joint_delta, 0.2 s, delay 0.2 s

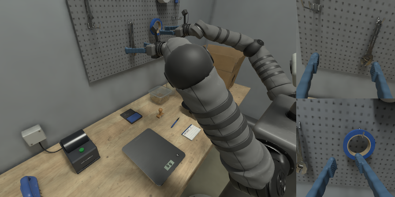R joints 126 28 -101 76 -142 54 -145, 795 -139 1476, 99 12 -10, 14 -96 26, 46. L joints 148 22 -131 97 -144 64 83, 720 147 1421, 98 12 -14, 12 -99 2, 124. Camera 82 599 1612, 64 -53 -56, -64 -77 0

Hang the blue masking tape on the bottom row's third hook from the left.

R544553491610505559503577 L500499500499501501500500
